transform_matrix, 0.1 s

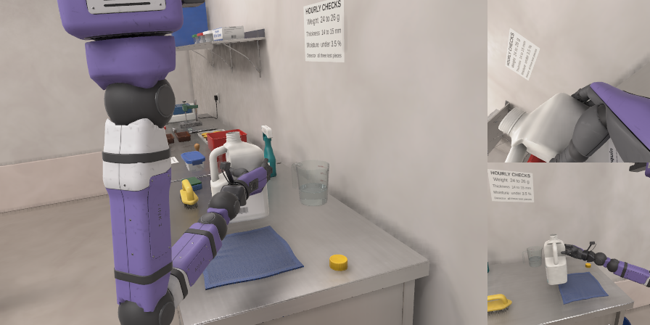R 293 382 235, 6 99 11, 100 -5 -3, 93, tips 9 -10 122, 21 108 117, 4 109 122, -13 111 116, -28 104 97. Base. Camera -25 -685 579, 27 92 -29, 95 -30 -8
matrix: 0.023 0.998 0.055 0.293 -0.114 -0.052 0.992 0.382 0.993 -0.029 0.113 0.235; gripper: 0.093; thumb: 0.009 -0.010 0.122; index: 0.021 0.108 0.117; middle: 0.004 0.109 0.122; ring: -0.013 0.111 0.116; little: -0.028 0.104 0.097
base: 0.000 0.000 0.000

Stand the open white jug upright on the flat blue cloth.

matrix: 0.028 0.998 0.056 0.293 -0.123 -0.052 0.991 0.383 0.992 -0.034 0.121 0.236; gripper: 0.089; thumb: 0.016 0.043 0.118; index: 0.020 0.080 0.123; middle: 0.007 0.090 0.124; ring: -0.014 0.107 0.118; little: -0.030 0.099 0.100
base: 0.001 -0.057 0.001
